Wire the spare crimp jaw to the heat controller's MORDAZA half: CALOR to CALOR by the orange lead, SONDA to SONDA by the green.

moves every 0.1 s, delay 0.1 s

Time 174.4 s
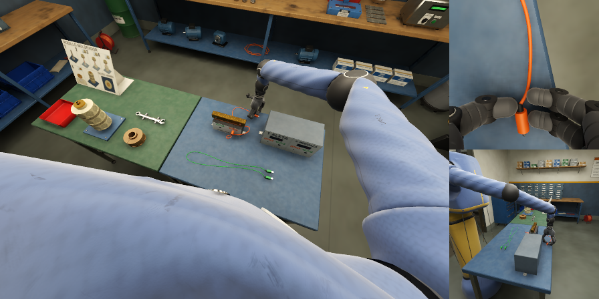C563 R554713428500600500562500579012t500480659i515512660m485516660e597581338

Ri500495500
Ri500495500
Ri500495500
Rt500502500i500499500
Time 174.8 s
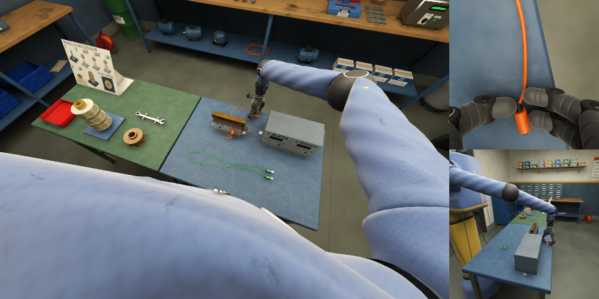C563 R554713428500600500562500579010t500479659i515507661m485516660e598581338

Rt500506498i500497498m500497499
Rt500509496i500495496m500494497
Rt500510495i500492495m500492496
Rt500508496
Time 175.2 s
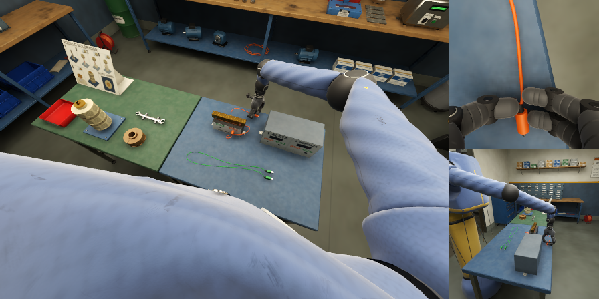C563 R554713428500600500562500579004t500484657i515506660m485514659e598581338

Rt500507497m500493497
Rt500505499i500494498m500494498
Rt500503500i500496499m500496499
R499498499i500496498
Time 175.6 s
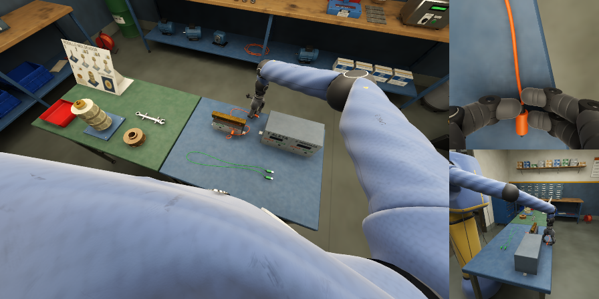C563 R554713428500600500562500579003t500485657i515505660m485514660e598581338

R499493497t500505499i500495497m500494498
R500486495500499500500t500505498
R500478489500497500500t500503499i500496498m500496498
R500475482500494500500m500497499
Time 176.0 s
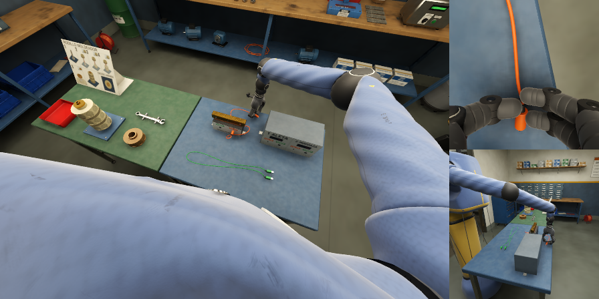C563 R555709426500600500561500579000t500486657i515504660m485513660e600580338

R499475471500488500500t500503499i500496498m500496499e528481494
R499476463500484500500t500504499e533477491
R496480456499482500500i500495497m500495498
R493485452499481500500t500505498i500495497
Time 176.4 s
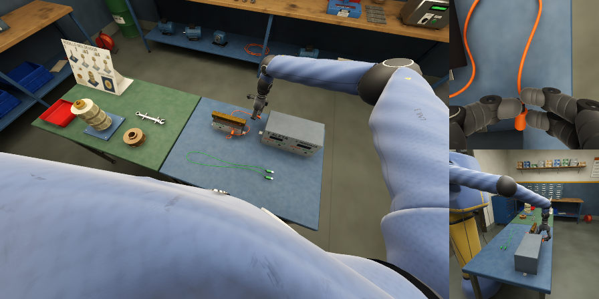C563 R554698411500600502542498591000t500486658i515504660m485512660e617568333

R489490450499481500500t500506497i500494497m500494497e523488490
R486493451498483500500
R483495451498487500500t500507497m500493497
R483496451499492500500i500493496
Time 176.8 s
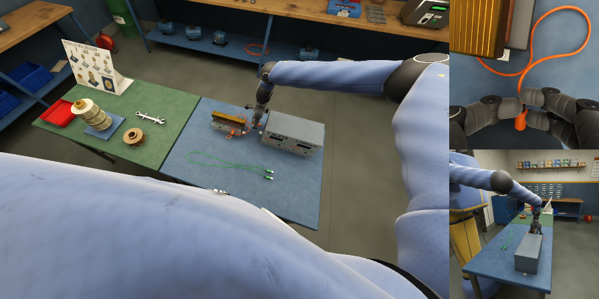C563 R550695393500600502521498598000t500486658i515503661m485512660e625564330

R483497451499494500500t500508496m500492496e510500494
R484497451499494500500m500492496e508499495
R485496452499492500500i500493495e508499495
R486495453499489500500t500509495i500492495m500491496e508499495
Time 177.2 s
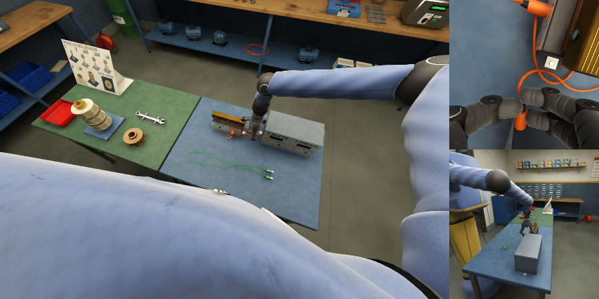C563 R543695372501600502511498599000t500487658i515503661m485512661e630564327

R490495458499485500500
R494495464499482499500t500508496i500493496m500492496
R501496469499481499500t500509495i500493495m500491495
R507496473499481500500t500508496m500492496
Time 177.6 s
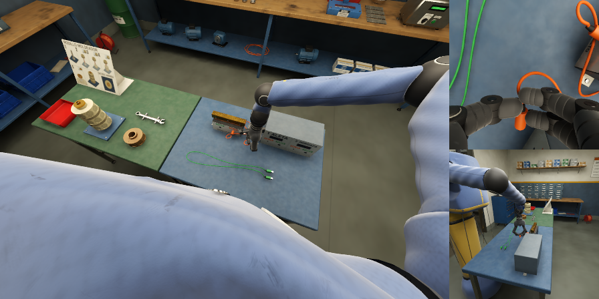C563 R540693355501600502488498599000t500487658i515502661m485512661e633563325

R514497477499481500500t500507496i500494496e517492489
R520498480499481500500t500508496e519490487
R522499483499481500500t500509495i500493495m500491495e521491485
R523500485499481500500e522491484
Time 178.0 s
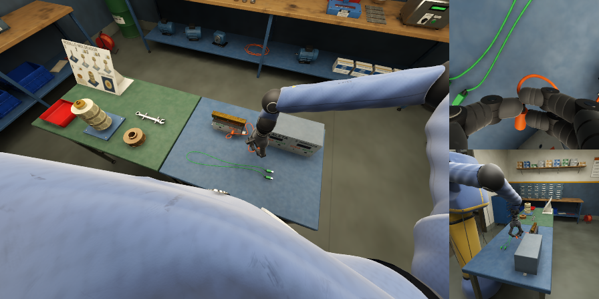C563 R548692346501600502460499592000t500487658i515502661m485512661e639559321

R524501486500481499500
R525501488500481499500
R526501489500481500500
R526501489499481500500
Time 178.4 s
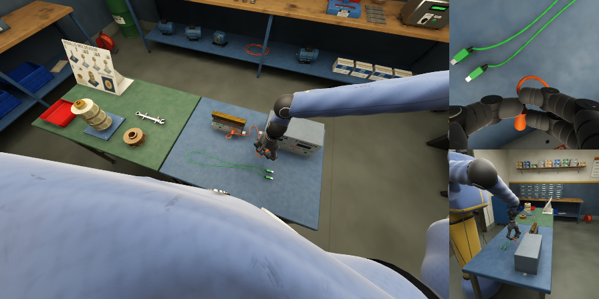C563 R559693341501600502436499577000t500487658i515502660m485512661e648556315

R526501489500481499500
R526502490500481499500e519491482
R526502490500481500500e520492479
R528503490500482500500e520494477
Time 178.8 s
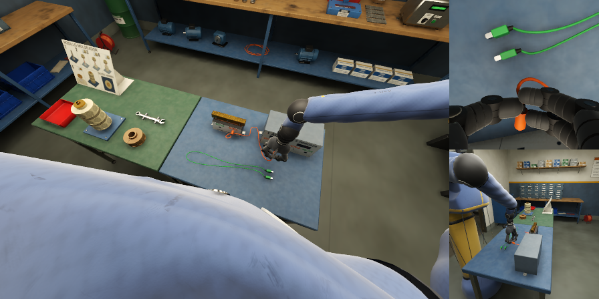C563 R570694337501600502417499556000t500487658i515502660m485512661e656553307

R535506487500486499500e524497472
R541509486500491499500
R541513489500496500500e532517456
R537516494t500507496i500495496m500492496e529522458
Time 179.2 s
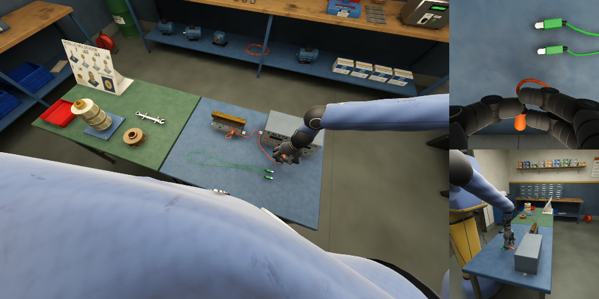C563 R586697332501600502408500539000t500487658i515502660m485512661e666551295

R530514502e517515473
R522510512t500504498i500497498m500495498
R513505517
R507503515
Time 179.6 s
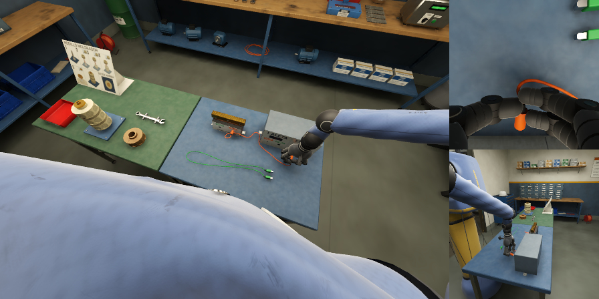C563 R598703335500600502408499539000t500487659i515502660m485512661e673557284

R503500508
R500499502
hold
hold
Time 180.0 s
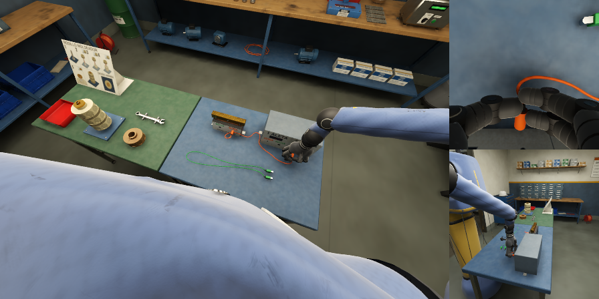C563 R600704337501600502408500539000t500487659i515502661m485512661e673558284

R499497502505496498500
R500497505509492496500
R501497505510491496500m500494497
R501497505509492496500e506500491
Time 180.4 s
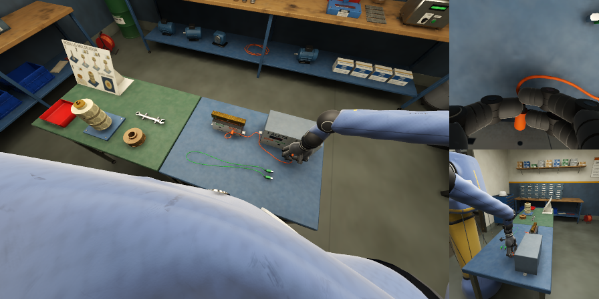C563 R600704339503599510405500532000t500487659i515502661m485512661e674557283

R501498502506495498500e504498493
hold
R499498500
hold
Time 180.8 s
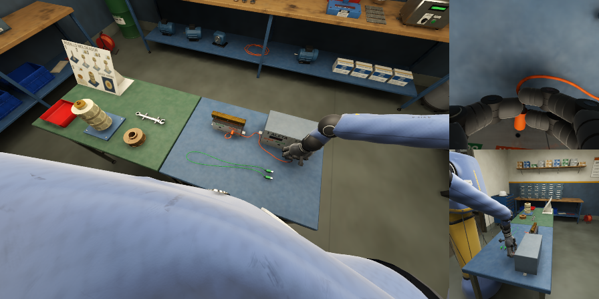C563 R601703340505598517404500527000t500487659i515502660m485512661e675557281

R499498500
R500499502
R501499504
R501499504
R500499504
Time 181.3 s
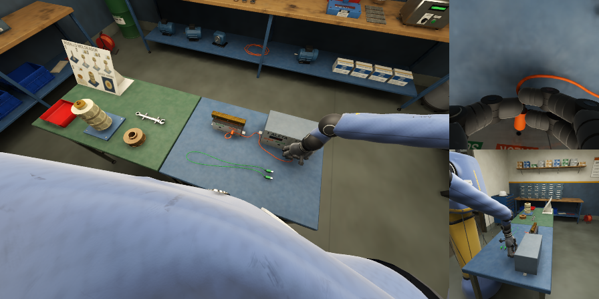C563 R602704342505598517404500527000t500487659i515502660m485512661e675557281

R500498505
R500498504
hold
Rt500505497
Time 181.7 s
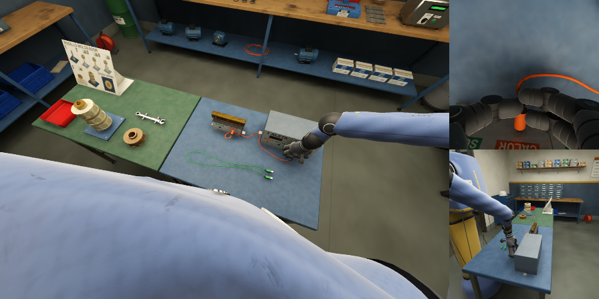C563 R602703343505598517404500527000t500487659i515502660m485512661e675557282

Rt500506497i500496497m500493497
R499499501t500507496i500495496m500493496
Rt500509495i500493495m500491495
R500498503t500511493i500491494m500489494
R501498505t500512493
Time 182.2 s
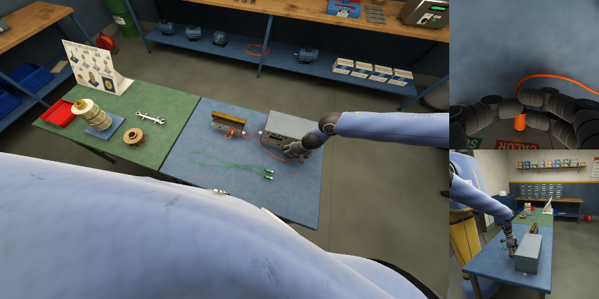C563 R602704343505598517404500527000t500487659i515502660m485512661e675557282

R501498506m500488494
R501499507
R502498508
R502498508
